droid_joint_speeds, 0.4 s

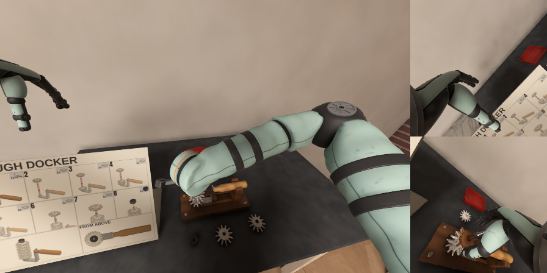R joints 111 41 -92 118 97 -105 152, 468 -31 133, -1 1 -100, 97 -25 -1, 58, tips 13 4 104, 20 75 105, 6 74 105. L joints 108 87 -55 108 129 -113 85, 489 275 396, 0 0 -100, -100 0 0, 81, tips 13 10 103, 18 -89 104, 3 -90 105. Torso joints 195. Base. Camera 185 -12 531, 81 -13 -58, -14 -99 3

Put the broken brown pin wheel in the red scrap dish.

[-0.08, -0.06, -0.08, -0.02, -0.12, 0.00, 0.07, 0.28, 0.000, 0.000, 0.000, 0.000, 0.000, 0.000, 0.000, 0.000, 0.000, 0.00, 0.00, 0.00, 0.00, 0.00, 0.00, 0.00, 0.00, 0.000, 0.000, 0.000, 0.000, 0.000, 0.000, 0.000, 0.000, 0.000, 0.000, 0.000, 0.000, 0.000]
